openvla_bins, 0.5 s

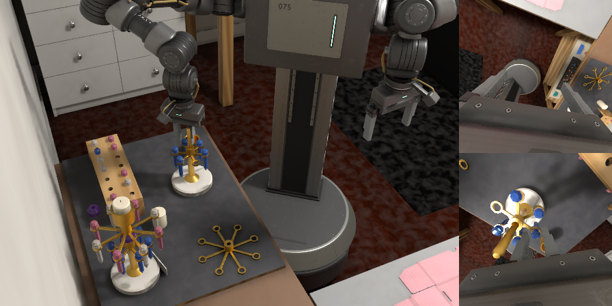R -127 -39 1485, 0 74 67, -95 -20 23, 27. L 383 -62 1266, 0 74 67, -88 32 -34, 110. Base. Camera 1116, 0 -74 -67

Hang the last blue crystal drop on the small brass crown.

111 108 111 128 128 128 69 128 128 128 128 128 128 255 128 128 128
